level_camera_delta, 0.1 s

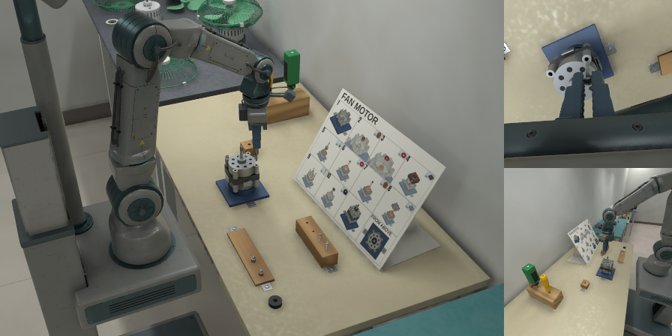R 4 933 1395, 0 100 0, 7 0 -100, 8. Base. Camera 1112, -1 59 81, 100 1 0

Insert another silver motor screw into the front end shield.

R499502503500500500492 B500500500
